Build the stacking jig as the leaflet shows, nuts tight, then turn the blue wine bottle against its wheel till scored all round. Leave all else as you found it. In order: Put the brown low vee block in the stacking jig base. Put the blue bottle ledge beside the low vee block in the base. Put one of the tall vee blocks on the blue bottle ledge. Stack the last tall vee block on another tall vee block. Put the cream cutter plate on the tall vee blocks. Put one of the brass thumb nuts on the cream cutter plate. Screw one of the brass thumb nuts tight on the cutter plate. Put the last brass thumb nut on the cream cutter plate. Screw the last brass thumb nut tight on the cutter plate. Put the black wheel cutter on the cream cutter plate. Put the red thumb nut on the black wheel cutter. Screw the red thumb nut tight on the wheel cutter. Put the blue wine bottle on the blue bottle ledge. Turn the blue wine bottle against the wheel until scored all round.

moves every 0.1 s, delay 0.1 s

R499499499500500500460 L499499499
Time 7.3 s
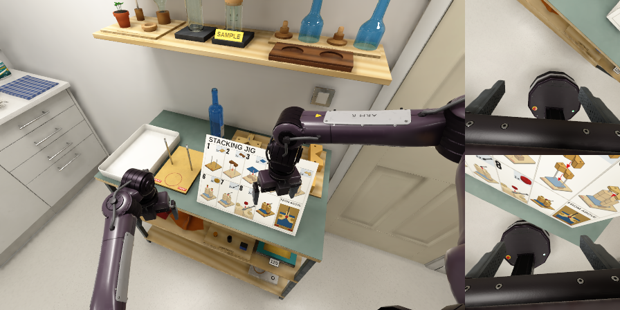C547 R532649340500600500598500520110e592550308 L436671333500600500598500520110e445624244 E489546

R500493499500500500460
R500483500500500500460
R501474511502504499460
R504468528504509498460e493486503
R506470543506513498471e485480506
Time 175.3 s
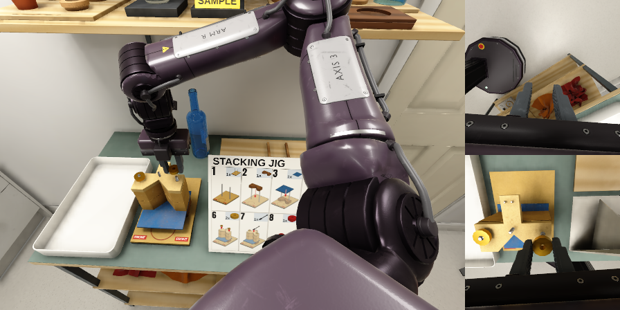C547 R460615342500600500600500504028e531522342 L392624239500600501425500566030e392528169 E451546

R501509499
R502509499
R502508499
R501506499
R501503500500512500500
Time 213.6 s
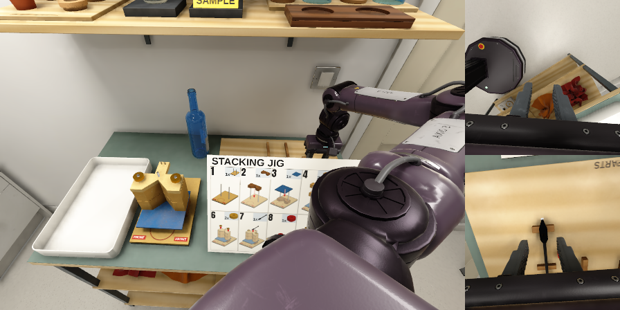C547 R577653382500600500400500504042e594551317 L392623239500600501425500566030e391528169 E451546

R500499498
hold
hold
hold
R499499499
R498499499
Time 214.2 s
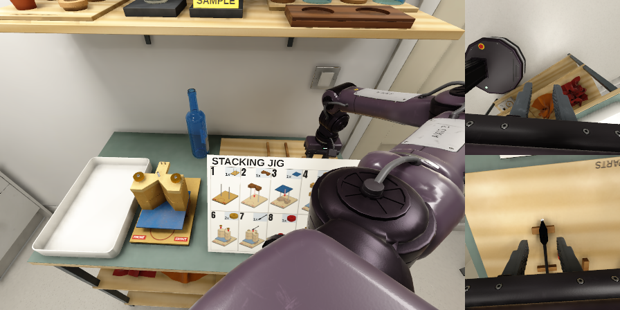C547 R577653382500600500400500505042e594551317 L392623239500600501425500566030e391528169 E451546

hold
hold
hold
R500499498500500500492
hold
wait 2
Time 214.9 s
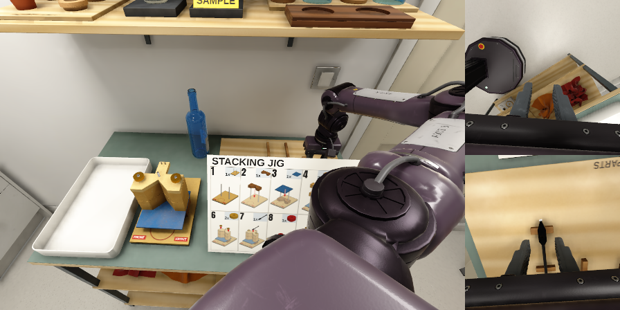C547 R576653382500600500400500505034e594551317 L392623239500600501425500566030e391528169 E451546

R500500499
R500504498
R500508497
R500512497
R500513498
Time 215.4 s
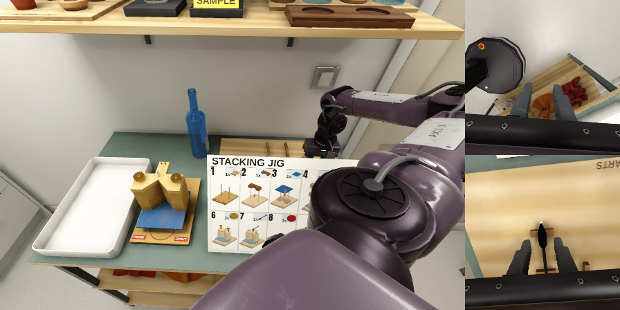C547 R576656381500600500400500505034e594551318 L392623239500600501425500566030e391528169 E451546

R500511498
R501507499
hold
hold
hold
R499499498500499500466
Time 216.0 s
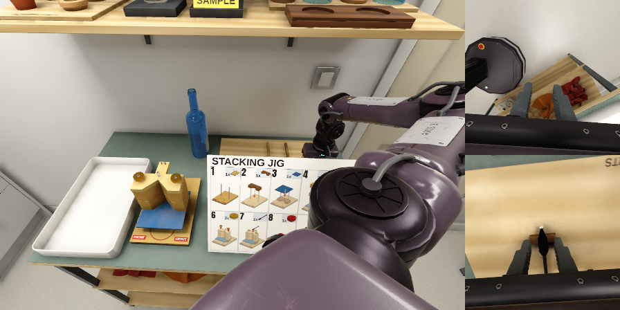C547 R577661381500600500400500505034e592552320 L392623239500600501425500566030e391528169 E451546

hold
R500499499
hold
hold
hold
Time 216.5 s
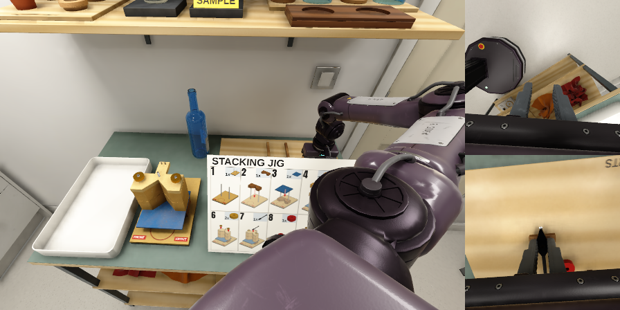C547 R577661381500600500400500504014e592552320 L392623239500600501425500566030e391528169 E451546

R500495499
R499486498
R491477497501500500500
R476472496
R460473494e500504501
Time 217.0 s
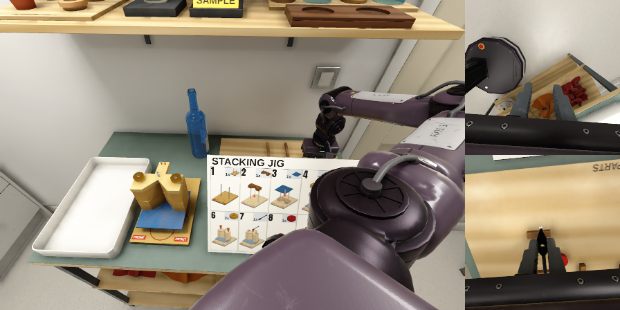C547 R573654381500600501400500504013e594551318 L392623239500600501425500566030e391528169 E451546

R449481493
R443487493501500500500
R441490492
R441489492501500500500
R442489491501500500500
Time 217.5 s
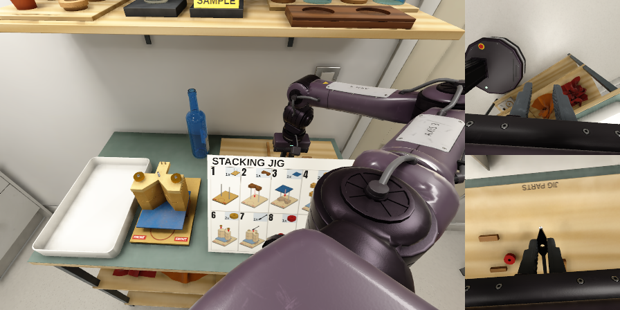C547 R544646377500600502400500504013e591552322 L392623239500600501425500566030e392528169 E451546

R442489491
R441489492501500501500
R441489492501500500500
R442489492501500500500
R442488491
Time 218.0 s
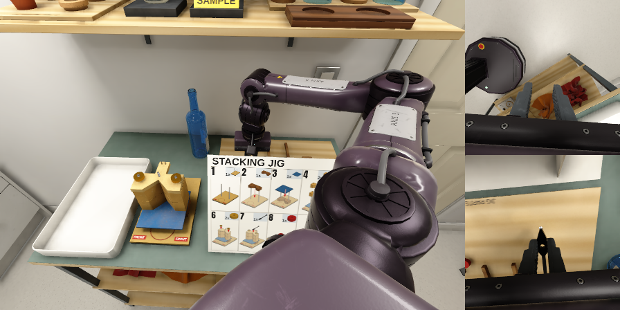C547 R512640373500600503400500504013e576554335 L392623239500600501425500566030e392528169 E451546

R443486489e457498522
R446481485e456489519 Le500499502
R450473481e457477514 Le500500503
R456466477499500500500e461469509
R462462473497500500500e464464504
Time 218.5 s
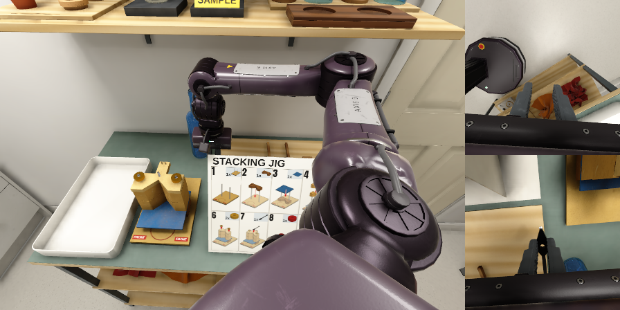C547 R483629366500600504400500504013e555550345 L392623239500600500425500566030e392528169 E451546

R464462471497500500500e464462500
R460467470497500500500e460461497
R454477471e453461492
R449489474e446466488
R452498479e450480488
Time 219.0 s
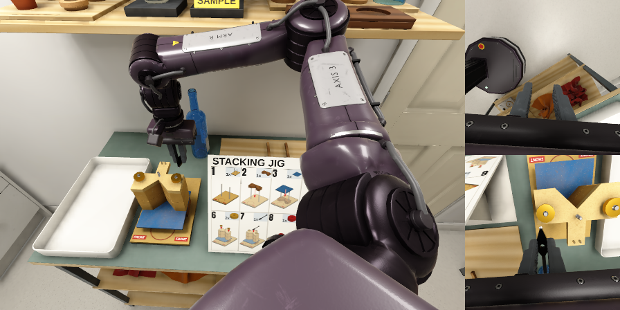C547 R459613351501600499400501504013e534529344 L392623239500600501425500566030e392528169 E451546

R467504486501500501500e464496493
R483507492
hold
R501500499
hold
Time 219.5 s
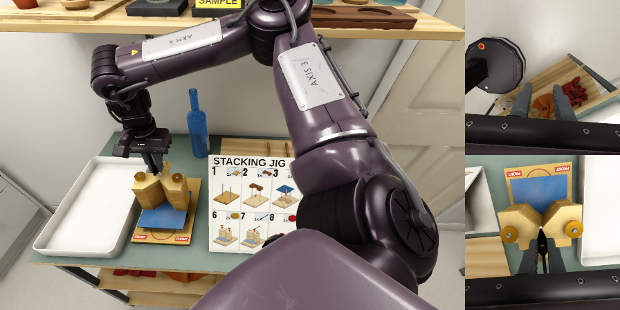C547 R447615345500600500400500504013e519525341 L393623239500600501425500566030e393528169 E451546

hold
hold
hold
R502500500
hold
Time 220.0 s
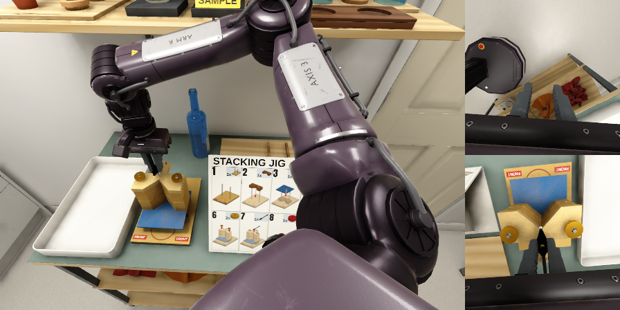C547 R447615345500600500400500504013e519525341 L392623239500600501425500566030e393528169 E451546

hold
R502499500
hold
hold
R501501499
R501504499
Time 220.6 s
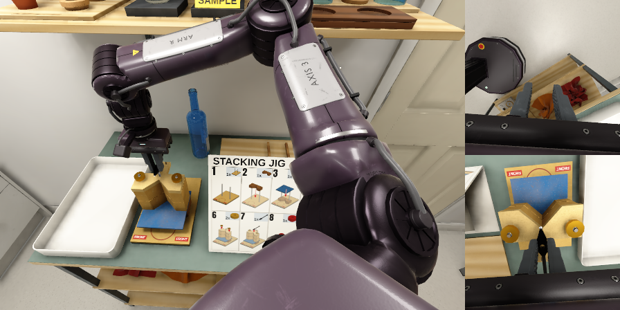C547 R447615346500600500400500504013e519525341 L392623239500600501425500566030e392528169 E451546

R501506498
R501507499
R501507499
R501507499
R501508499
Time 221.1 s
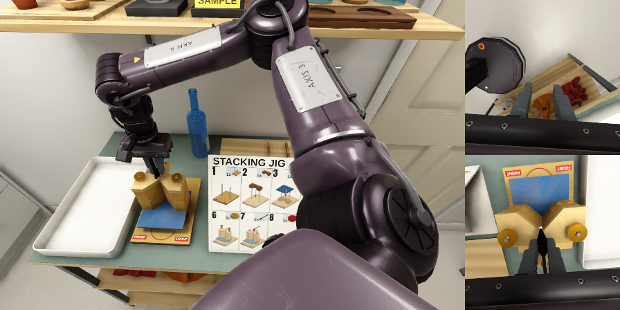C547 R447619345500600500400500504013e518527342 L392623239500600501425500566030e392528169 E451546

R502509499
R501507499
R501505499
R501503499
hold
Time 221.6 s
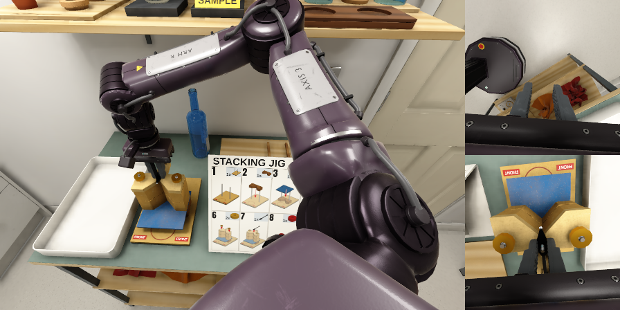C547 R447623345500600500400500504013e517529342 L392623239500600501425500566030e392528169 E451546

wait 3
R501500499500500500532
hold
hold
R501499499
hold
hold
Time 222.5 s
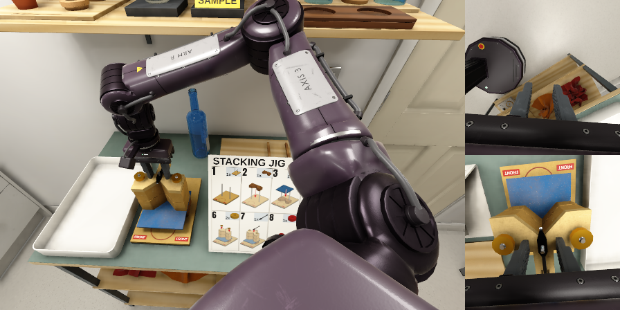C547 R447624345500600500400500504045e517529342 L392623239500600501425500566030e392528169 E451546

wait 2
R501496500
R502488500
R503478504500499500500
R506470516501496500500
R514472527502494500500
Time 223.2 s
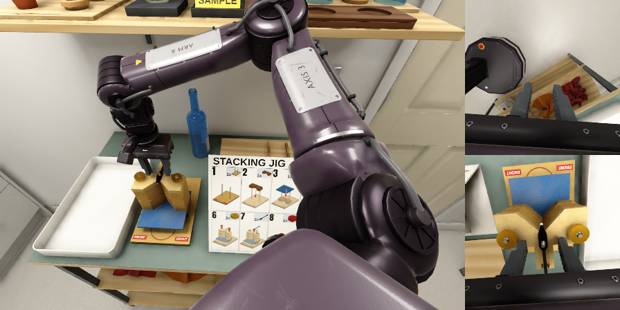C547 R447619346500600500400500504045e519527342 L392623239500600501425500566030e393528169 E451546

R528487533503494499500e520492500
R540505532504495499500e528499503
R547517525505497500500
R550523518505499500500
R551525515504499500500
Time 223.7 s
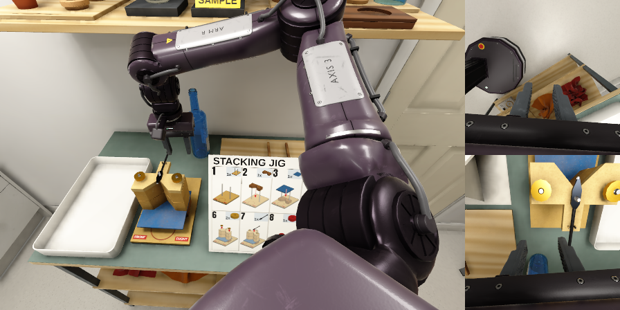C547 R463615361500600506400501494045e533525343 L392623239500600501425500566030e393528169 E451546

R550524514504499499500
R550522515503498499500e541525499
R550521515502498500500e543531496
R551520514501498500500e543534492
R553518514501497499500e540533488
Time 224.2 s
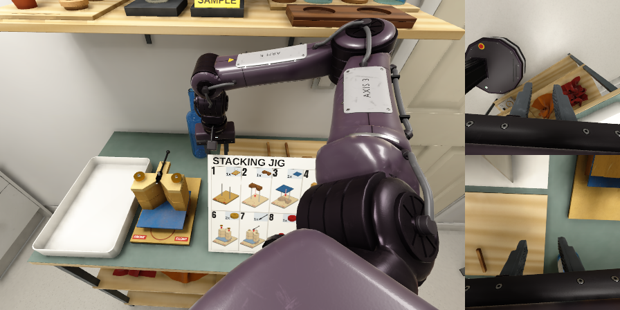C547 R490628370500599512400501492045e558538343 L392623239500600501425500566030e392528169 E451546

R553516515500497499500e537530485
R553514514499496499500
R553512514498496499500
R553511514498496500500
R554511514497495500500
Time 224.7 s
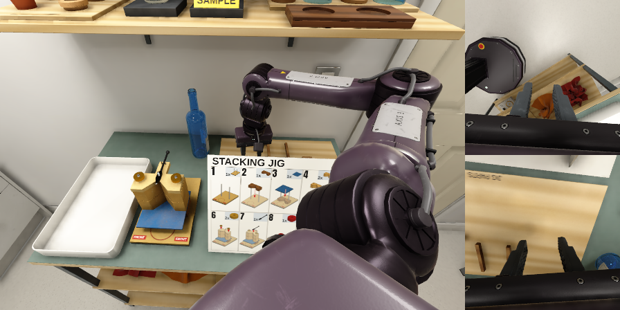C547 R519637379500599510401502485045e579554333 L392623239500600501425500566030e392528169 E451546

R554511514497495499500e515504488
R553511513497496499500e510498491
R553511513497496499500
R553510514497495500500
R550512513497495500500
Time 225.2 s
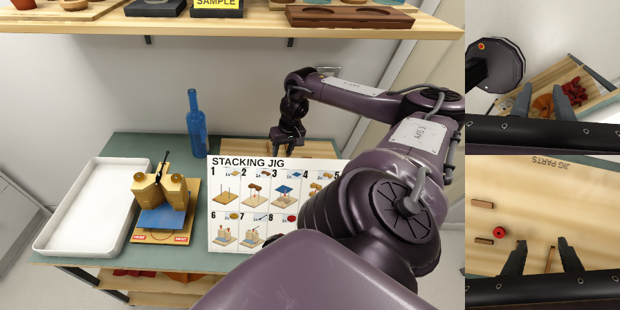C547 R548644387500600504403501476045e587557325 L392623239500600501425500566030e392528169 E451546

R544518511498496500500
R532521508499497500500
R516519504
R504514500
R500506498
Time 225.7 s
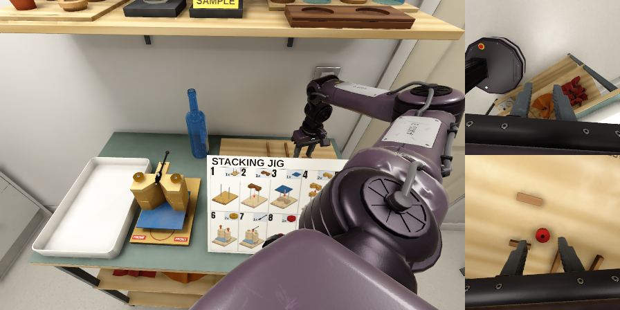C547 R568654393499600500405499470045e585556327 L392623239500600501425500566030e391528169 E451546

hold
R500498498500500500500
hold
R500501499
R500507499
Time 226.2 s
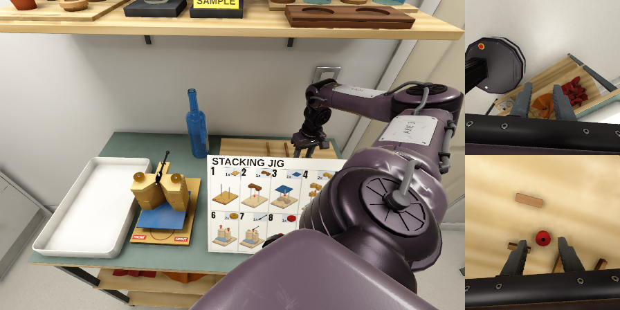C547 R568656393500600500405500470045e585556327 L392623239500600501425500566030e391528169 E451546

R499512498
R499513498
R500510498500500500500
R501504499
hold
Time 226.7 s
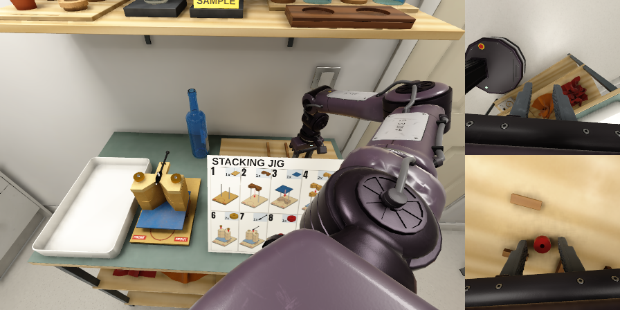C547 R568662393500600500405500470045e583556329 L392623239500600501425500566030e392528169 E451546

hold
R500499498
hold
R500499499500500500468
hold
hold
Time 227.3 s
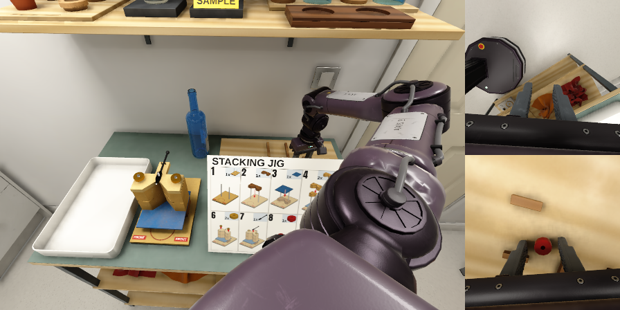C547 R568663393500600500405500470045e583556330 L392623239500600501425500566030e392528169 E451546

hold
hold
hold
hold
hold
R500495498
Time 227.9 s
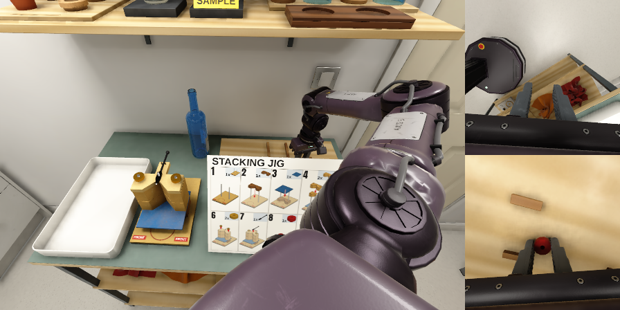C547 R568663393500600500405500470024e583556330 L392623239500600501425500566030e392528169 E451546

R500485498
R494474497500496500500
R481467494500487500500
R466468491500477499500
R453478488500468499500
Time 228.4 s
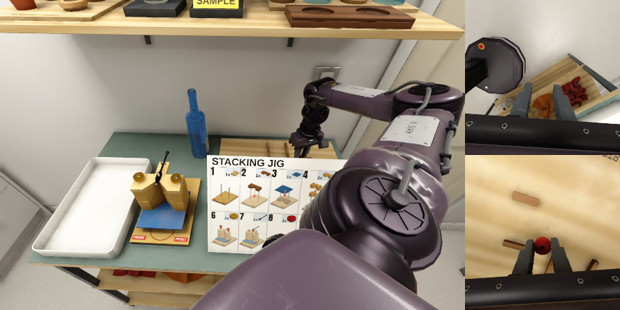C547 R564653392500600500408500462024e586556327 L392623239500600501425500566030e391528169 E451546

R445487487500463500500
R442491487500461500500
R444491486500461500500
R444490486500461500500
R444490486500461500500
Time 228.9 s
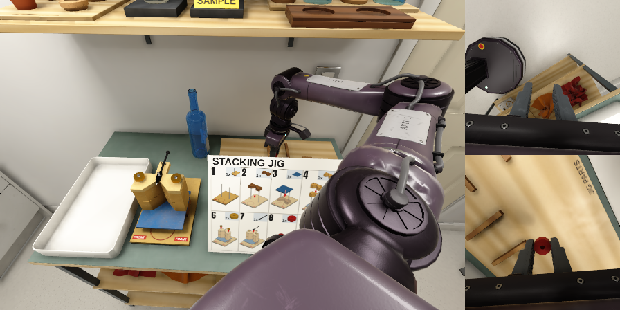C547 R536645386501600501453501412024e581555331 L392624239500600501425500566030e392528169 E451546

R443490486500461500500
R443490486500461500500
R443490486500461500500e463491519 Le500499502
R445488484500463500500
R446482483501466500500e461486514
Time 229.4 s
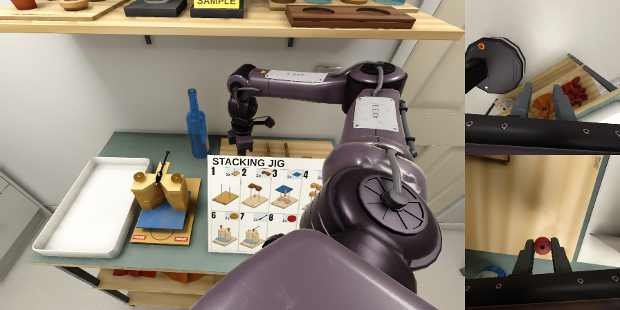C547 R504640379500600501526501404024e565552341 L392623239500600501425500566030e392528169 E451546

R449478480502470499500e460478511
R453472479504474499500e462473507
R456468477504478499500e464471503
R459466475503481499500e463467499
R460466474502481499500e463468496
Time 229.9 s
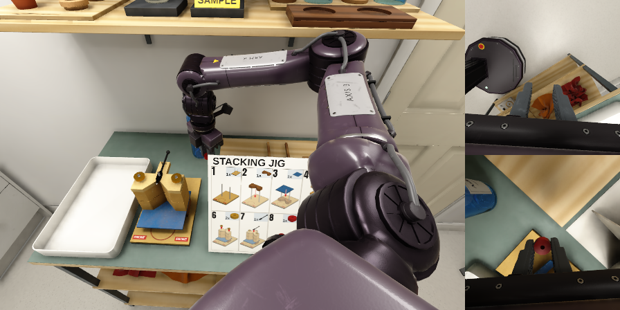C547 R477627368501600506573504432024e546539346 L392623239500600501425500566030e392528169 E451546

R460468471500478499500e462470493
R459471468497473499500e460474491
R459474466495469499500e458472486
R463480468495471499500e462477485
R474490477496479500500
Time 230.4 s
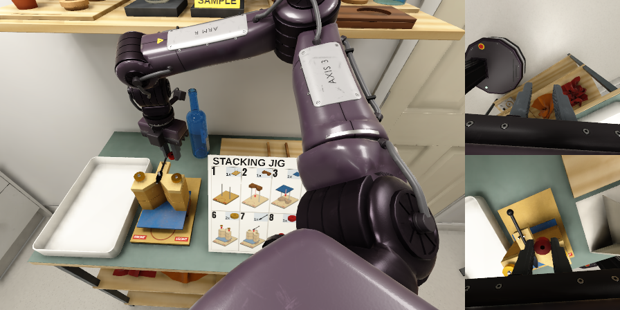C547 R454611352500600504596501473024e526523341 L392623239500600501425500566030e392528169 E451546

R486498487497488500500
R496500495499495501500
hold
R502500500500500500500
hold
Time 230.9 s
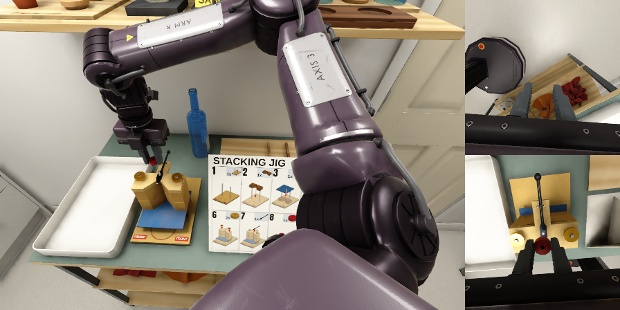C547 R447608346500600501600500494024e519520339 L392623239500600501425500566030e393528169 E451546

hold
R502506499500499500500
R502512499500497500500
R502518500500496500500
R502520500500496500500
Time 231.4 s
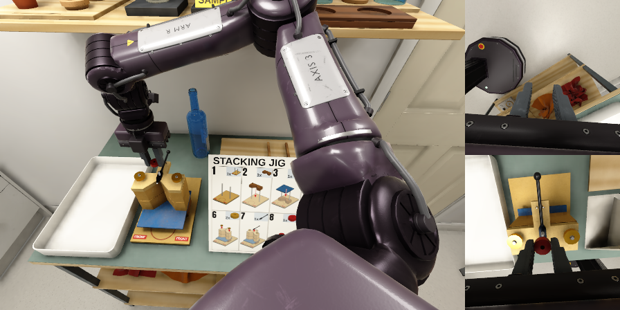C547 R447611346500600500600500497024e519521339 L392623239500600501425500566030e393528169 E451546

R502517499
R501512499500499501500
R501509499
R501506499500504500500
R501503500500523500500
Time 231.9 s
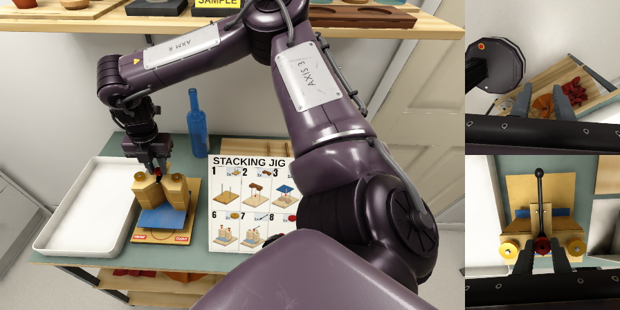C547 R447620346500600500600500501024e517524341 L392623239500600501425500566030e393528169 E451546

R501502500500544500500
R501502500500555500500
R501502500500557500500
R501502500500556500500e499509503
R501502500500556501500e499506502
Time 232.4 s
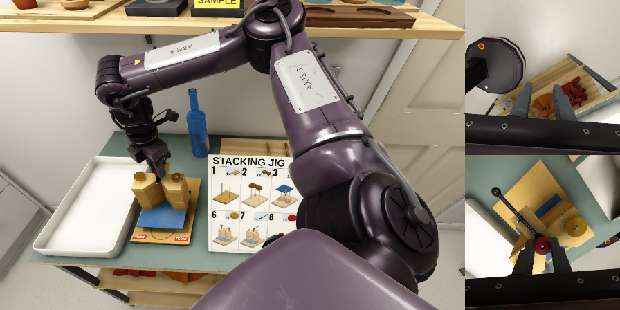C547 R446620346501600500572500431024e517529343 L392623239500600501425500566030e392528169 E451546

R501502500500556501500e499501500
R501502500500557500500
R501502500500557500500e497499499
R501502500500557500500
R502501500500556500500e498502500
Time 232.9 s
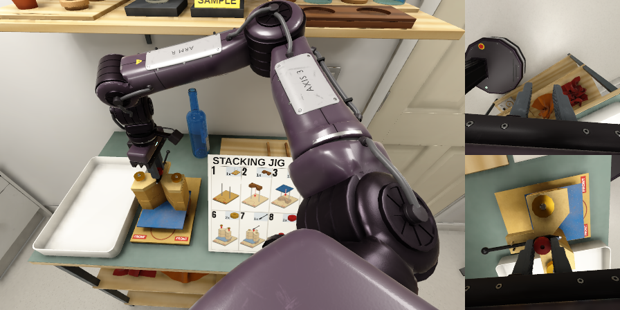C547 R446620346500600500475500403023e518530343 L392623239500600501425500566030e392528169 E451546

R502501499500556500500e498501500
R502501499500556500500e497502500
R502501499500556500500e497499499
R502501499500556500500
R501501499500557500500e497502500
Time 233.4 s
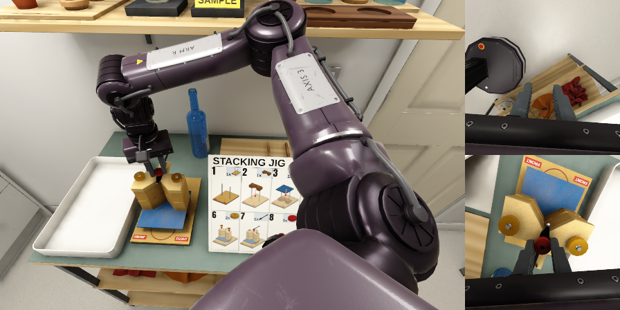C547 R447620346500600500404500474023e518530343 L392623239500600501425500566030e392528169 E451546

R501501499500557500500e496500499
R501501499500556500500e497501500
R501501499500556500500e497499499
R501501499500556500500
R501501499500556500500e497500499
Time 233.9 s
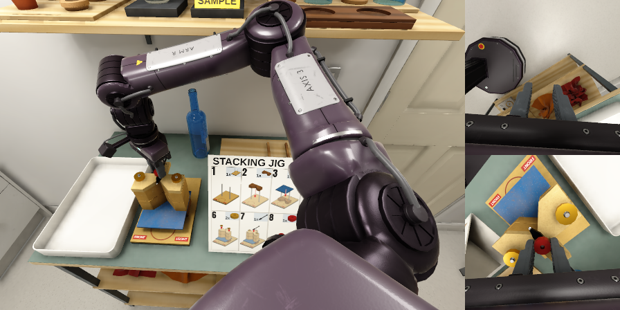C547 R447621346500600500430500572023e518530343 L392623239500600501425500566030e392528169 E451546

R501501499500556501500
R501501500500557500500e497501500
R501501500500557500500e496499499
R501501500500556500500
R501501500500556500500e498505501
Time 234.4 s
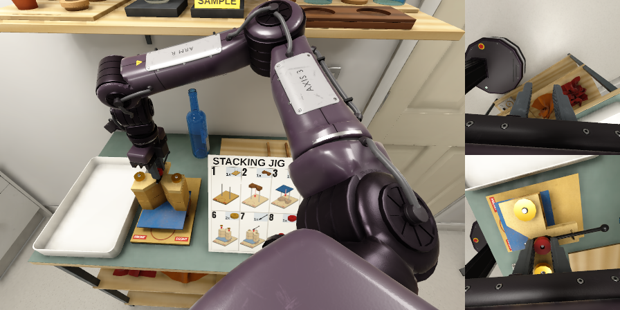C547 R447621346500600500528500596023e518530343 L392623239500600501425500566030e392528169 E451546

R501501500500557500500e497500499
R501501500500553500500
R501501500500533500500
hold
hold
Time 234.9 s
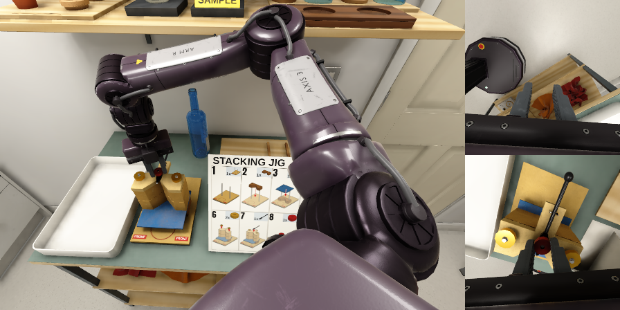C547 R447620346500600500593500536023e518532344 L392623239500600501425500566030e392528169 E451546

hold
R501501500500501500511
hold
hold
hold
hold
